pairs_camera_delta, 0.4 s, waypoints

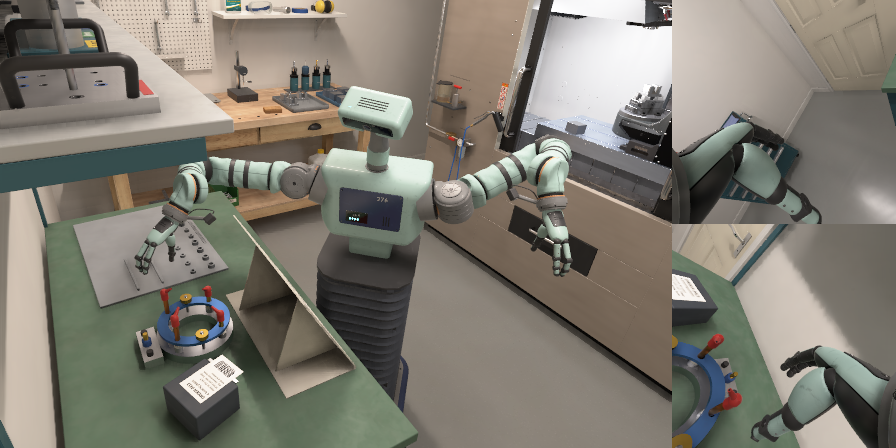R -441 97 1133, -21 89 41, -51 26 -82, 71, tips 12 -2 105, 20 81 105, 6 81 105. L 486 82 1059, -5 86 50, -19 -50 84, 81, tips 13 10 103, 18 -89 104, 3 -90 105. Base. Camera 882, 5 -86 -50

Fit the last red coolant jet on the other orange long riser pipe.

R: position x=-43 y=-37 z=+42 rotation rx=+0.1 ry=+0.0 rz=+0.0 grip=+10 thumb thumb_x=+1 thumb_y=-9 thumb_z=-2 index index_x=+0 index_y=+7 index_z=-1 middle middle_x=+0 middle_y=+8 middle_z=+0 | L: position x=+0 y=-1 z=+1 rotation rx=-0.1 ry=+0.0 rz=+0.0 | base forward=+0 left=+0 turn_left=+0.0
